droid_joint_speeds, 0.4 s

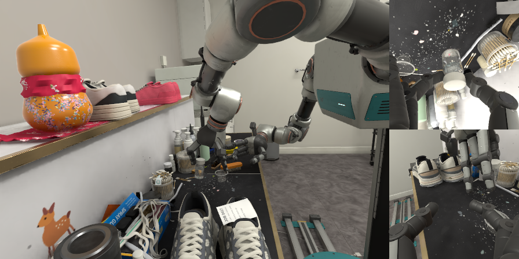R joints 7 32 -59 130 16 -24 96, 417 44 90, 42 89 -17, 91 -42 0, 47, tips 0 -34 145, 23 102 129, 0 31 146, -23 97 134. L joints 109 34 -124 108 -108 43 108, 564 120 110, 43 -24 -87, 85 45 29, 27, tips 0 23 144, 23 -89 140, 0 -21 146, -23 -80 145. Torso joints 631. Camera 428 777 373, 21 -95 -22, -98 -20 -8

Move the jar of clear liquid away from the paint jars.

[0.00, 0.00, 0.00, 0.00, 0.00, 0.00, 0.00, 0.62, 0.000, 0.000, 0.000, 0.000, 0.000, 0.000, 0.000, 0.000, 0.000, 0.000, -0.002, 0.004, -0.02, 0.41, -0.07, 0.55, -0.39, 0.15, 0.46, 0.91, 0.000, 0.000, 0.000, 0.000, 0.000, 0.000, 0.000, 0.000, 0.000, 0.000, 0.008, 0.005, -0.001]
